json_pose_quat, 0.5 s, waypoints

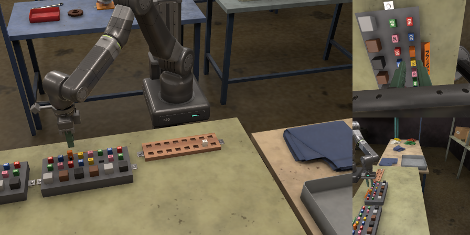R 418 -456 121, 1 0 -100, -100 1 -1, 21. Base. Camera 1478 -339 971, -78 18 -60, 23 97 0
{"arm": {"position": [0.418, -0.456, 0.121], "rotation": [0.001, -0.704, 0.710, -0.003], "gripper": 0.021}, "base": [0.000, 0.000, 0.000]}

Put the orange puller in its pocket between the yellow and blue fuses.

{"arm": {"position": [0.439, -0.387, 0.211], "rotation": [0.001, -0.704, 0.710, -0.002], "gripper": 0.069}}
